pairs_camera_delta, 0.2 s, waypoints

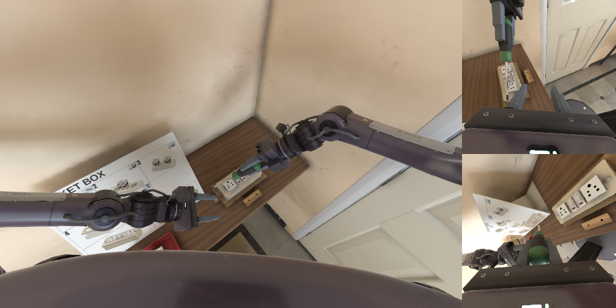R 52 48 633, -75 47 46, 65 43 62, 29. L -53 162 606, 77 14 62, 19 88 -43, 49. Base. Head 4 57. Camera 771, 0 -55 -84

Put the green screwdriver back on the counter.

R: position x=+18 y=+27 z=-21 rotation rx=+8.8 ry=-3.0 rz=+4.5 grip=-29 | L: position x=+17 y=-45 z=-20 rotation rx=+4.7 ry=+7.2 rz=-0.4 | base forward=+0 left=+0 turn_left=+0.0
